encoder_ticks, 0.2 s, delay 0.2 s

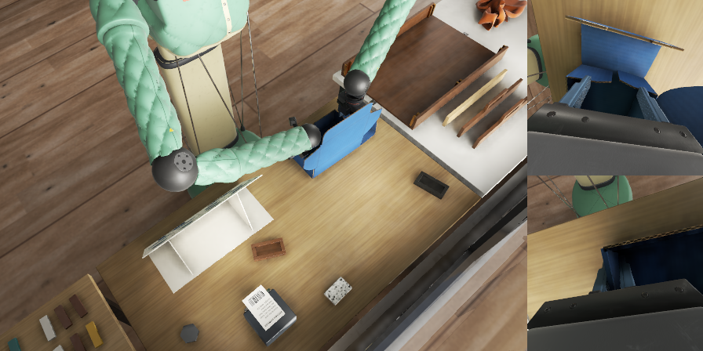R joints 70 16 -116 100 89 -65 81, 487 83 27, -40 0 -92, -3 100 1, 14. L joints 73 61 -115 121 59 -61 -19, 535 316 85, 1 0 -100, 100 3 1, 83. Torso joints 901. Base. Camera 1163 -441 1333, -43 25 -87, 57 82 -5
2845,2234,728,3181,3057,1312,2974,14,2883,2747,735,3419,2718,1352,1829,83,901,0,0,2048

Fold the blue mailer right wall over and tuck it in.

2825,2231,730,3149,3090,1302,2936,0,2878,2742,733,3407,2724,1358,1823,84,900,0,0,2048
